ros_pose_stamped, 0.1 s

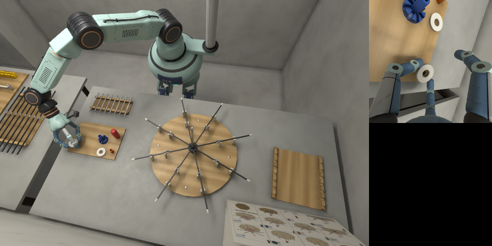R 530 -342 62, 44 43 -79, 89 -17 41, 70, tips 0 -26 148, 54 31 148, -36 21 147. Base. Camera 794 286 929, -46 -14 -88, -19 98 -5
pose: {position: {x: 0.5297, y: -0.3422, z: 0.0621}, orientation: {x: -0.691, y: -0.645, z: -0.327, w: 0.007}}
gripper: {position: 0.0703}
thumb: {thumb_x: 0.0000, thumb_y: -0.0256, thumb_z: 0.1476}
index: {index_x: 0.0536, index_y: 0.0312, index_z: 0.1476}
middle: {middle_x: -0.0364, middle_y: 0.0208, middle_z: 0.1466}
base: {forward: 0.0000, left: 0.0000, turn_left: 0.000}

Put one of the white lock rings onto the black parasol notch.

pose: {position: {x: 0.5296, y: -0.3425, z: 0.0623}, orientation: {x: -0.691, y: -0.645, z: -0.327, w: 0.007}}
gripper: {position: 0.0669}
thumb: {thumb_x: 0.0000, thumb_y: -0.0189, thumb_z: 0.1468}
index: {index_x: 0.0554, index_y: 0.0321, index_z: 0.1477}
middle: {middle_x: -0.0361, middle_y: 0.0205, middle_z: 0.1466}
base: {forward: 0.0000, left: 0.0001, turn_left: 0.000}
